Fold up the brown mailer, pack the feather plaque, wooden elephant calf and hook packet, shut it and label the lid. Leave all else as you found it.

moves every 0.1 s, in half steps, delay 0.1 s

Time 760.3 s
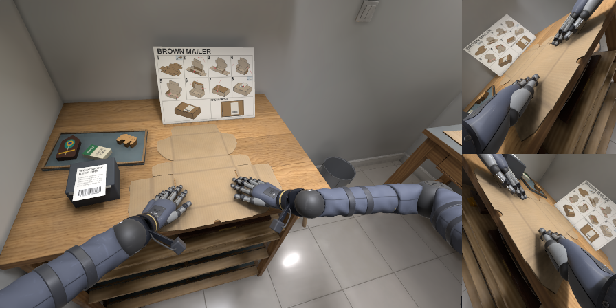C545 R539660350488598513430482569032t555604574i527645595m505657597r482647595l460621588e643606330 L474660333505598517475518405032t555396574i524355595m502343597r482353595l461380589e423588241

R564512471i501499500 L563512465i504501500r501501502
R572512465493498495500r500497504 L574512459491500504500i504501500m503506507
R575512463i500499500m499494507r500496505 L577512458492500502500i505501500m504506507r501503504
R577512462i500499500m499493508r500496505e565472465 L576512456492500502500i505500499m504506508e511526523
R578512464493500495500i500499499m499493509r500495505e565466464 L576512456i504500498m504506508
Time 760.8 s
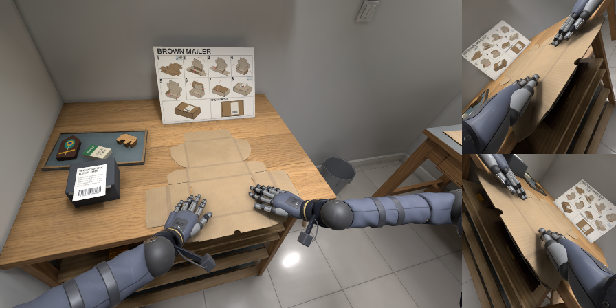C545 R556660341487598513429482568032t555604574i527645595m505657597r482647595l460621588e660602321 L493660324504598518477518404032t555396574i527355595m503343597r482353595l461379588e425594242

R574512466i500500498 L573512457490500503500i503500497m504507509r501503504
R568512466493500495500i500501497m499492509 L566512461i503499496r501504504
R556512473i500501496m499491511 L554512469i502498495m504508510r501505505
R542512481492500493500i500502495m499490511r500496505 L541510475i499501500m504509510
R524512490m499489512l500499500 L523510484i497504506m504510511r501505506
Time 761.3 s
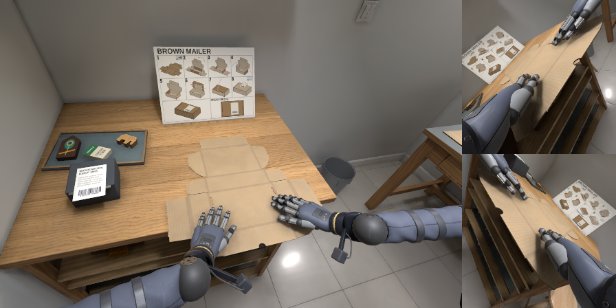C545 R571660334487598513428482567033t555604574i527646593m505657597r482646595l460621588e672596312 L507660316504598517478518404033t555396574i530353590m503343597r482354595l461379588e429602247

Ri499498503m499487513r501495506 Li497505507m505510510
Rm499487514r501494506 Li498502504m505511511
Ri500498504m499487514l499504495 Li499501502m506512512r502505506
R505510497m499487514r501494506 L504510494m506511511
R506492499i500499502m499486515 L504496494i499501502m506511511
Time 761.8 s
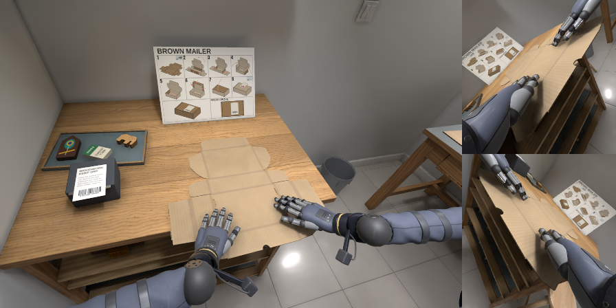C545 R572660334488598513428482567032t555604574i527645594m504656598r482645596l461620589e674594310 L509660315504598518478518404031t555396574i528356596m503345599r482355597l461379588e430604248

R508474503i500498502m499485515r501494507 L505482493i498501502m506511511r502505505
R509472513494498496500r501497504l500502497 L508480494494500501500i499500501m504512511
R510480529497494499500m499490509r500503498 L513488491500498500500m501510510r499500499
R515488557499486503500m499497503r500504495 L538500481506498499500i501500500m501506506r499496496
R521494583502480504500m499501499r499503496 L561506470513496498500i501499498m500503503r499496496e536556518
